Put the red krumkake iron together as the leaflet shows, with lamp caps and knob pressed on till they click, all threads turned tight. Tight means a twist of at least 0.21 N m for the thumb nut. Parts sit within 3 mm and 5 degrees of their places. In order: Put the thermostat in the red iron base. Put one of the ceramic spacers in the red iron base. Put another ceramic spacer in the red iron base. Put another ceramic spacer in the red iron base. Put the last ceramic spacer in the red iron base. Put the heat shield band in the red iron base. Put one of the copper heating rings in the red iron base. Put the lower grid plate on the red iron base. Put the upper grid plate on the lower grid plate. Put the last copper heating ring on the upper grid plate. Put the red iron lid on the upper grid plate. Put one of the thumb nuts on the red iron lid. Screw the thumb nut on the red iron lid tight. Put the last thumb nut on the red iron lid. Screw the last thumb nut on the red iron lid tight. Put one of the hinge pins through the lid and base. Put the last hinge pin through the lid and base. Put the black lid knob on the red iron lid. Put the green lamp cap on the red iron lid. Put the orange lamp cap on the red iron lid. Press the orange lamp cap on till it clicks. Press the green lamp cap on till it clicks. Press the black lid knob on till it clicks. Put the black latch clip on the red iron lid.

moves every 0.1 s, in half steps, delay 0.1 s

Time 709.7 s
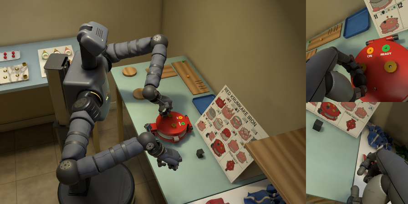C541 R524777463500600501599500514012t518528607i517566608m507543574r490540566l479539559e428742427 L523789557500600500427500432021t515472624i524436625m507435625r490458556l478458551e514714614

L500520498
L500508502
hold
hold
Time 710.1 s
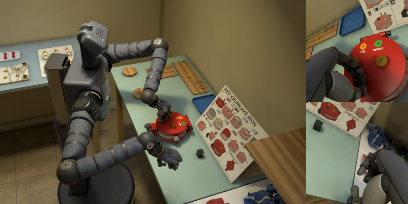C541 R525777463500600501599500514012t518528607i517566608m507543574r490540566l479539559e428742427 L522792555500600500427500432021t515472624i524436625m507435625r490458556l478458551e514717612

L500500500
L500504500
L500510500e506518502
L500510500e506520502
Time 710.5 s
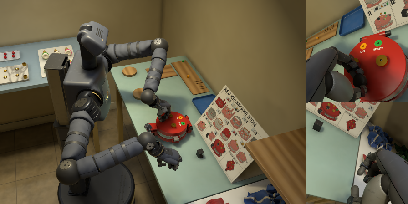C541 R524777463500600501599500514012t518528607i517566608m507543574r490540566l479539559e428742427 L522793555500600500427500432021t515472624i524436625m507435625r490458556l478458551e514717612

L500510500
L500508500
L500508500e506520504
L500508500
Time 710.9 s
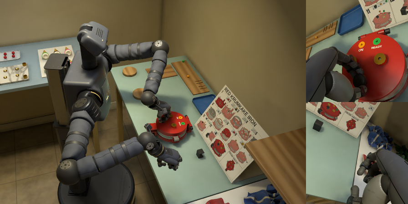C541 R524777463500600501599500514012t518528607i517566608m507543574r490540566l479539559e428742427 L522795555500600500427500432021t515472624i524436625m507435625r490458556l478458551e515720612

L500510502
L500506500
hold
hold
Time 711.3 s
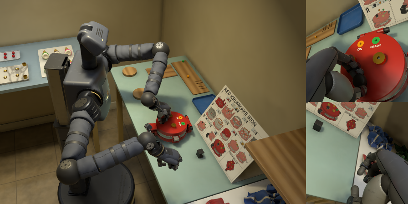C541 R524777463500600501599500514012t518528607i517566608m507543574r490540566l479539559e428742427 L522796555500600500427500432021t515472624i524436625m507435625r490458556l478458551e516723612

hold
Lt501482495i499509497m499508497
Lt500493498i499503499m500503499
Lt500501500i500499500m500499500
Lt500502500i500498500m500498500
Lt500503500i500497500m500497500
Lt500504500i500496500m500496500
hold
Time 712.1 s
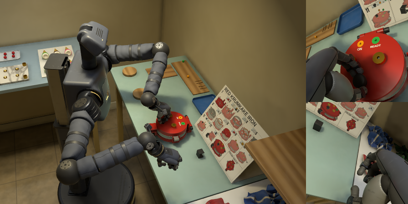C541 R524777463500600501599500514012t518528607i517566608m507543574r490540566l479539559e428742427 L522796555500600500427500432027t515475624i524433625m506432625r490458556l478458551e516723612

Lt500501500i500497500m500499500r500500503l500501503
L500498500i500499500r500501503
L500480500r500502507l501502506
L500460504t500497500i500503500m500503500r500502508l501502507
